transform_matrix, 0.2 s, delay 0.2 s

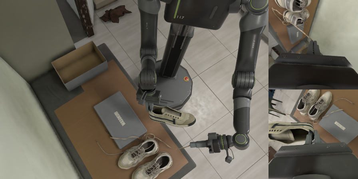R 557 -128 322, 36 18 -92, -5 -98 -21, 7. L 691 101 323, 19 -88 -43, 57 -25 78, 2. Camera 902 -156 1381, -38 -6 -92, -19 98 2
right matrix: 0.932 -0.049 0.358 0.557 -0.119 -0.977 0.178 -0.128 0.341 -0.209 -0.917 0.322; gripper: 0.007
left matrix: 0.798 0.573 0.188 0.691 0.391 -0.254 -0.884 0.101 -0.459 0.779 -0.427 0.323; gripper: 0.002

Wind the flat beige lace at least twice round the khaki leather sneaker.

right matrix: 0.933 -0.025 0.359 0.559 -0.100 -0.976 0.192 -0.126 0.346 -0.215 -0.913 0.326; gripper: 0.000
left matrix: 0.849 0.526 0.049 0.690 0.257 -0.330 -0.908 0.038 -0.461 0.784 -0.416 0.330; gripper: 0.000
